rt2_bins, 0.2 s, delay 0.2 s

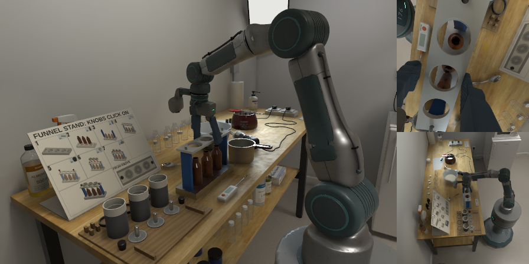R 529 -173 170, 9 -1 -100, 99 -5 9, 79. Base. Camera 29 628 484, 50 -81 -29, -86 -52 -4

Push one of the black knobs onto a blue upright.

0 128 128 133 128 128 128 30 128 128 128
